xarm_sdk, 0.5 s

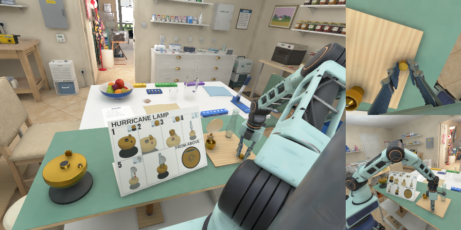R 427 -377 35, 0 0 -100, -85 -52 0, 24. Base. Camera -82 209 635, 81 -29 -51, -29 -95 8
arm.set_servo_cartesian([427.4, -377.2, 34.7, 180.0, -0.3, -58.7])
arm.set_gripper_position(148)
base.move(0.0, 0.0, 0.0)

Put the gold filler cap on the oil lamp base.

arm.set_servo_cartesian([426.6, -375.6, 48.6, 180.0, -0.3, -58.7])
arm.set_gripper_position(0)
